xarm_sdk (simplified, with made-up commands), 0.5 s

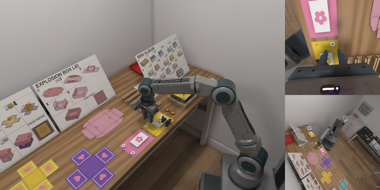R 600 -84 59, 0 0 -100, 90 -45 0, 32. Base. Camera 363 725 924, 24 -74 -63, -96 -27 -5
arm.set_servo_cartesian([600.1, -84.0, 59.2, -179.9, 0.1, 63.5])
arm.set_gripper_position(249)
base.move(0.0, 0.0, 0.0)

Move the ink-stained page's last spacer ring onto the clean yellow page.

arm.set_servo_cartesian([610.0, -70.3, 53.9, -180.1, -0.1, 63.5])
